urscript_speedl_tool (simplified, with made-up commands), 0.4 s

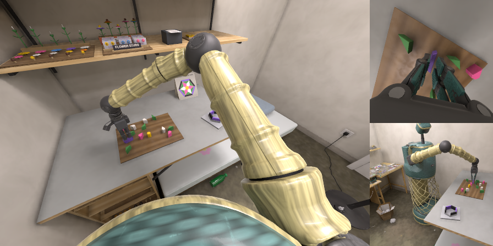R -360 582 491, 0 100 0, -63 0 78, 16. Base. Head -10 44. Camera 654, 0 70 72, 100 0 0

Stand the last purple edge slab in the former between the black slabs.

speedl(in_tool([-0.001, 0.000, 0.035, -0.01, 0.02, 0.00]), a=5)
rq_move(218)
set_base([0.000, 0.000, 0.000])
set_head([0.00, 0.00])
